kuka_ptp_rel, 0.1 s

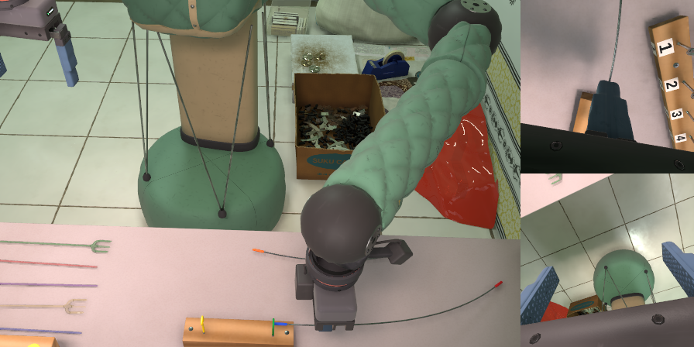R joints 102 31 -85 103 103 -98 74, 726 -19 267, 0 0 -100, 0 -100 0, 110. L joints 85 49 -82 72 85 -92 125, 937 467 66, 0 0 -100, 98 21 0, 0. Torso joints 546. Camera 1342 461 742, -70 -15 -70, -21 98 0

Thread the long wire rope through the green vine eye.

L: PTP_REL {A1 -0.04, A2 -0.14, A3 0.03, A4 0.02, A5 -0.04, A6 0.00, A7 0.15}
L: GRIP(0.1)
